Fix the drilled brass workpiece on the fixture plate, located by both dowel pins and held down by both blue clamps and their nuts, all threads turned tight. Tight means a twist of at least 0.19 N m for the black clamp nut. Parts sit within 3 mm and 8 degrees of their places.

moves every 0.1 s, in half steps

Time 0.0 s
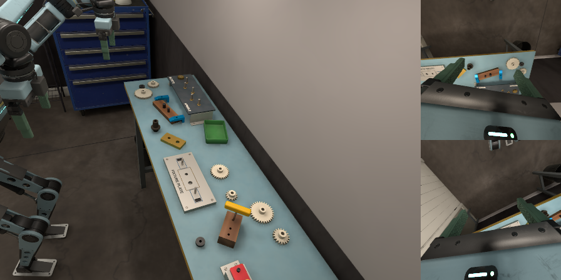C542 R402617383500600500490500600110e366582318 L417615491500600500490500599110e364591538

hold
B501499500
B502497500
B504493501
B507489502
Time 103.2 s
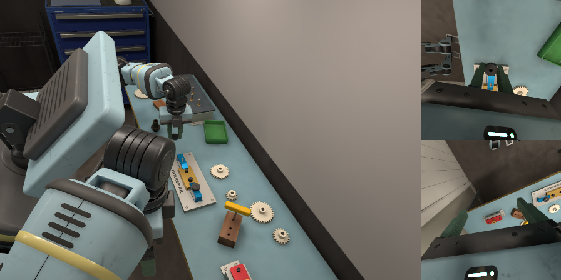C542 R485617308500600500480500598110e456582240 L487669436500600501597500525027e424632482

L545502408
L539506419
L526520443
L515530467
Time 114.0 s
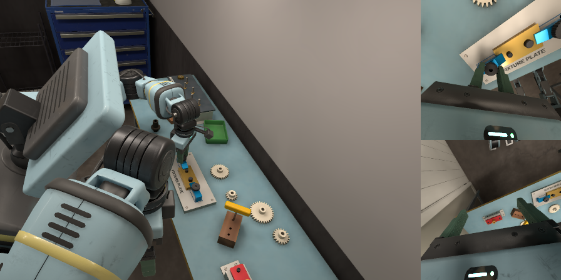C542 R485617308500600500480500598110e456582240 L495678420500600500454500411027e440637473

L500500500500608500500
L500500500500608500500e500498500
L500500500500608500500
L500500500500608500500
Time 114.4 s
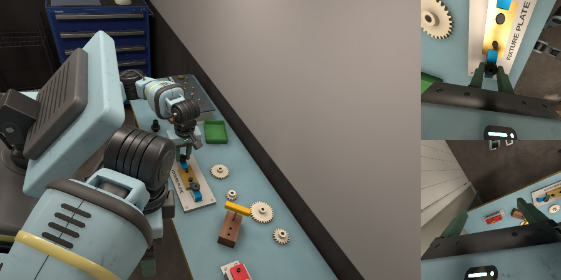C542 R485617308500600500480500598110e456582240 L495678421500600500404500474027e440638473

L500500500500606500500
L500500500500606500500
L500500500500608500500e500498500
L500500500500608500500
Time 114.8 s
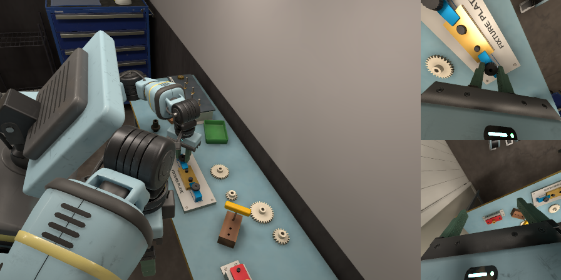C542 R485617308500600500480500598110e456582240 L495678421500600500415500552027e440639473

L500500500500610500500
L500500500500608500500
L500500500500608500500e500498500
L500500500500608500500
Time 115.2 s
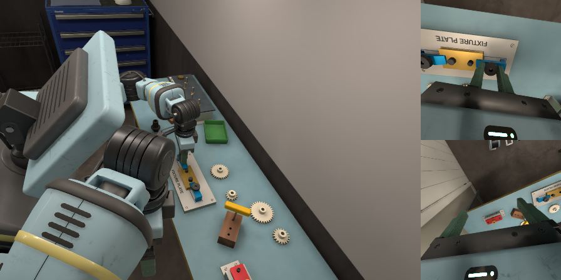C542 R485617308500600500480500598110e456582240 L495678420500600500470500595027e440639473

L500500500500608500500
L500500500500608500500
L500500500500602500510
L500500500500562500500
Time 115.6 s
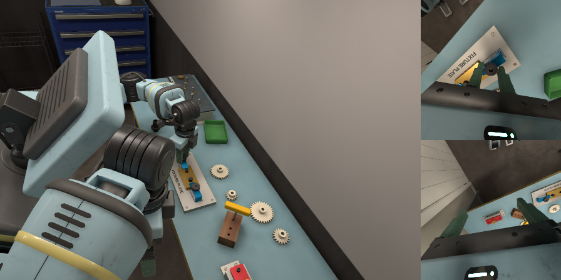C542 R485617308500600500480500598110e456582240 L495678420500600500553500585037e440640472

L500500500500522500500
hold
L500500500500492500500
L500500500500454500500e499492501
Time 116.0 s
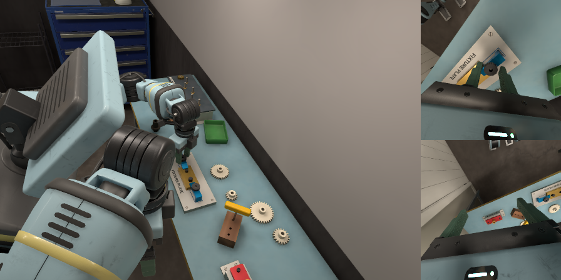C542 R485617308500600500480500598110e456582240 L495678420500600500551500586037e440640472

L500500500500412500500
L500500500500394500500
L500500500500392500500
L500500500500392500500
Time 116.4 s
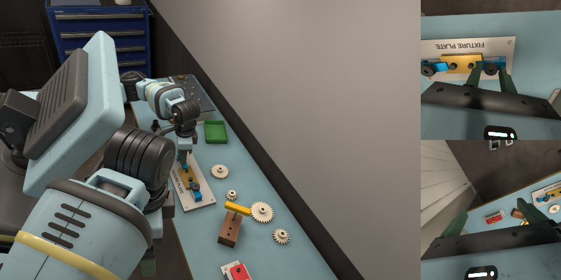C542 R485617308500600500480500598110e456582240 L495678421500600500475500597037e440639472

L500500500500392500500e499494501
L500500500500394500500
L500500500500392500500
L500500500500392500500
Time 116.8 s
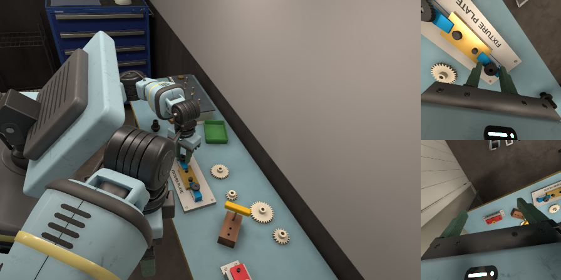C542 R485617308500600500480500598110e456582240 L495678420500600500412500547037e440639472

L500500500500392500500e499492501
L500500500500392500500
L500500500500392500500
L500500500500392500500
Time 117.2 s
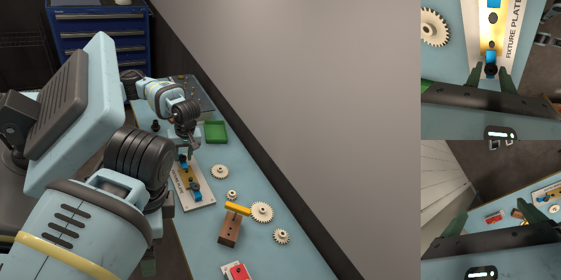C542 R485617308500600500480500598110e456582240 L495678420500600500405500467037e440638473

L500500500500392500500
L500500500500392500500
L500500500500392500500e499494501
L500500500500392500500
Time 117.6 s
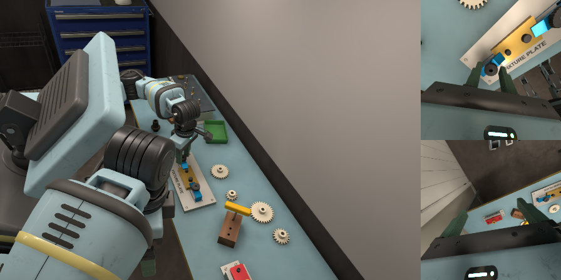C542 R485617308500600500480500598110e456582240 L495678421500600500460500408037e440638473

L499500499500392500500
L500500500500394500500
L500500500500394500500
L500500500500392500500e500494500
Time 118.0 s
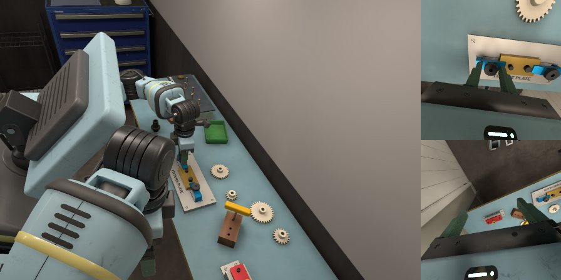C542 R485617308500600500480500598110e456583240 L495678420500600500530500404037e440638473

L500500500501392501500
L500498500501392501500
L500500500500392500500
L500500500500392500500e497492500
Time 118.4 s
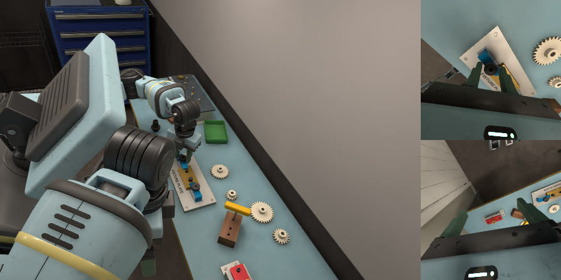C542 R485617308500600500480500598110e456583241 L495678420500600500594500466037e440637473

L500500500500392500500
L500502500500392500500
L499504501500400500500
L500498500500438500500
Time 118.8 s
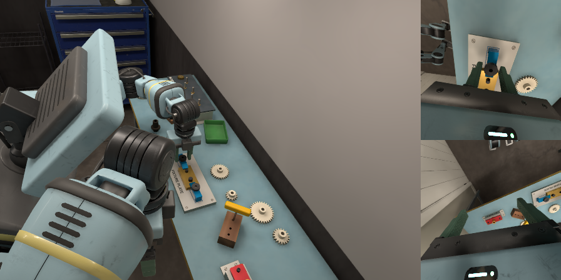C542 R485617308500600500480500598110e456581240 L495678421500600500592500540037e440636473

L500498500500478500500
L500500500
L500500500500500500484
hold
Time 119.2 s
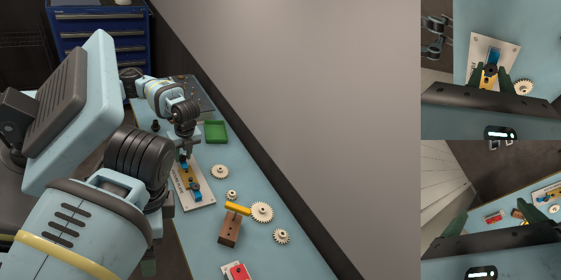C542 R485617308500600500480500598110e456581240 L495678420500600500590500544028e440636473

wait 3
L500500500500500500494
hold
hold
L500500500500546500500
L500500500500592500500e499494501
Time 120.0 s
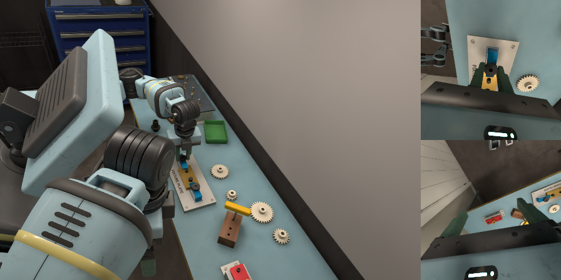C542 R485617308500600500480500598110e456581240 L495678420500600500598500521027e440636473

L500500500500606500500
L500500500500608500500
L500500500500608500500
L500500500500608500500
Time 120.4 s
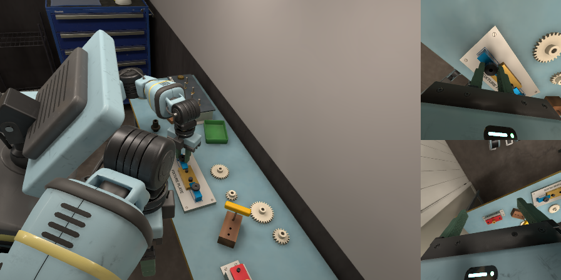C542 R485617308500600500480500598110e456582240 L495678420500600500582500443027e440636473

L500500500500608500500
L500500500500608500500
L500500500500608500500e499496501
L500500500500608500500
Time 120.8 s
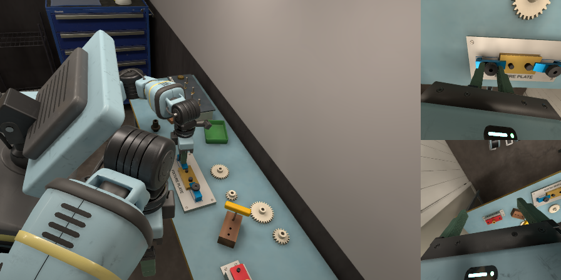C542 R485617308500600500480500598110e456582240 L495678420500600500514500401027e440637473

L500500500500606500500
L500500500500608500500
L500500500500610500500
L500500500500608500500
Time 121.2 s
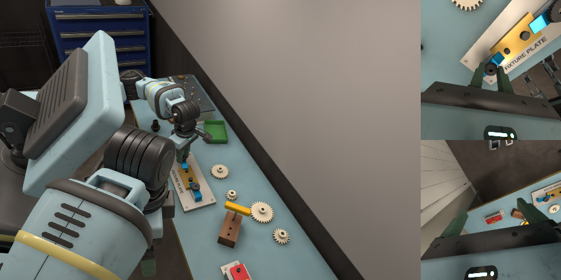C542 R485617308500600500480500598110e456582240 L495678420500600500437500423027e440638473

L500500500500606500500e499498501
L500500500500608500500
L500500500500610500500
L500500500500608500500
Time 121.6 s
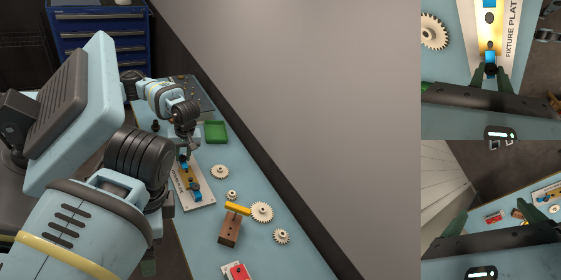C542 R485617308500600500480500598110e456582240 L495679420500600500400500494027e440638473

L500500500500608500500
L500500500500608500500e500498500
L500500500500608500500
L500500500500608500500
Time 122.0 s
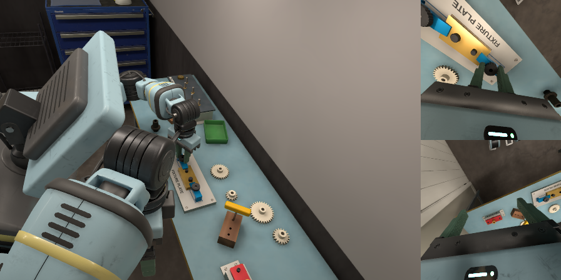C542 R485617308500600500480500598110e456582240 L495679420500600500428500569027e440639473

L500500500500608500500
L500500500500606500500e500498500
L500500500500608500500
L500500500500608500500
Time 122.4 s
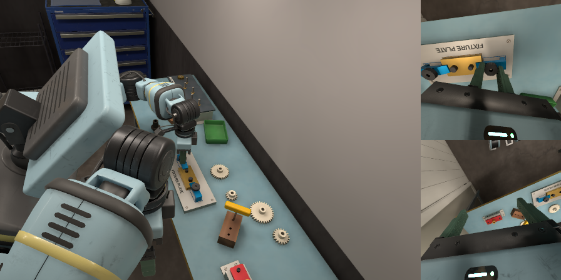C542 R485617308500600500480500598110e456582240 L495679420500600500502500600027e440639473

L500500500500608500500
L500500500500600500510
L500500500500562500500
L500500500500522500500
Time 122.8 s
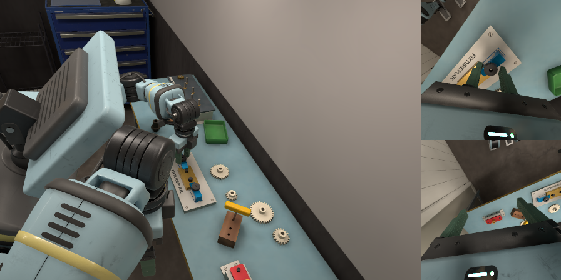C542 R485617308500600500480500598110e456582240 L495679421500600500556500583037e440640473

hold
L500500500500492500500e500492500
L500500500500454500500e500492500
L500500500500412500500
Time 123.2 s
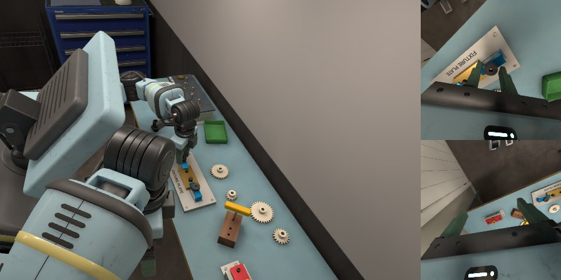C542 R485617308500600500480500598110e456582240 L495679420500600500535500594037e440639473

L500502500500396500500
L500500500500394500500
L500500500500392500500e500496500
L500500500500392500500
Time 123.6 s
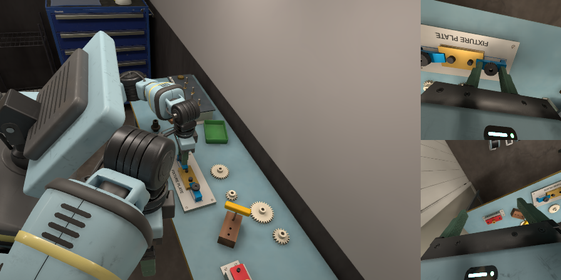C542 R485617308500600500480500598110e456582240 L495679420500600500456500590037e440639473

L500500500500392500500
L500500500500392500500
L500500500500392500500e500496500
L500500500500392500500
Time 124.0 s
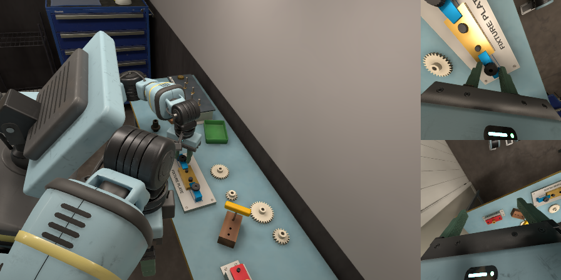C542 R485617308500600500480500598110e456582240 L495679420500600501404500528037e440639472

L500500500500392500500
L500500500500392500500e499496501
L500500500500392500500
L500500500500394500500
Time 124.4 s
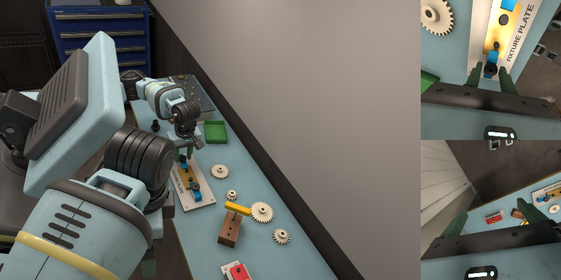C542 R485617308500600500480500598110e456582240 L495679420500600500414500449037e440638473

L500500500500392500500e499492501
L500500500500392500500
L500500500501392499500
L500500500501392499500
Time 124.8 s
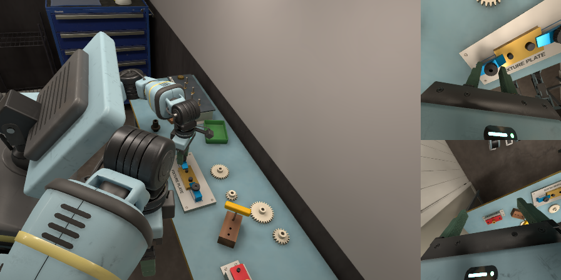C542 R485617308500600500480500598110e456582240 L495679420500600501479501402037e440637473

L500500500500392500500
L500500500500392500500
L500500500500392500500e499496501
L500500500500394500500
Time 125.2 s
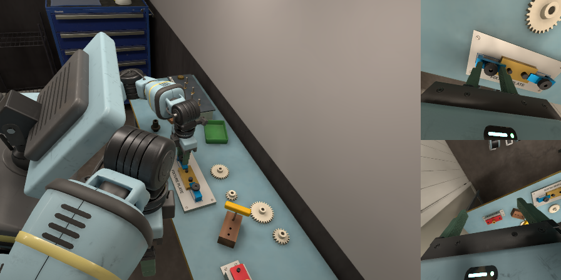C542 R485617308500600500480500598110e456583240 L495679420500600500557500418037e440637473

L500500500500392500500
L500500500500392500500e497490500
L500500500500392500500
L500500500500392500500
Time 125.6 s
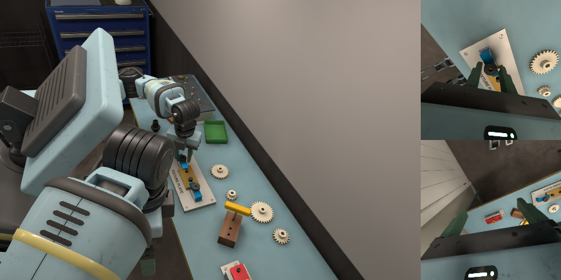C542 R485617308500600500480500598110e456581240 L495679420500600500599500486037e440635473

L499504499500392500500
L500498500500400500500
L500500500500438500500
L500500500
